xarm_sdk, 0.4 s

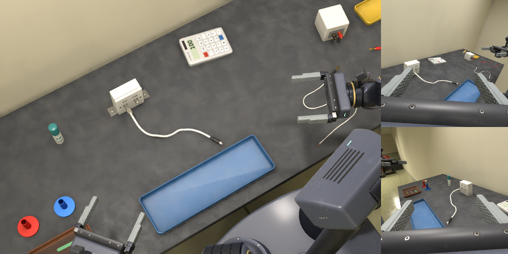R 315 -172 234, 46 88 -7, 88 -47 -6, 110. L 279 368 278, 61 -79 -10, -78 -62 11, 110. Camera -146 405 1587, 36 -20 -91, -51 -86 -1
right.set_servo_cartesian([315.5, -171.8, 233.7, -139.7, -84.7, 21.9])
right.set_gripper_position(850)
left.set_servo_cartesian([278.9, 367.6, 277.7, 131.5, -81.6, -3.3])
left.set_gripper_position(850)

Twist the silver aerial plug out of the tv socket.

right.set_servo_cartesian([324.7, -170.6, 229.8, -144.0, -83.6, 25.6])
right.set_gripper_position(827)
left.set_servo_cartesian([279.0, 368.2, 277.2, 131.5, -81.6, -3.3])
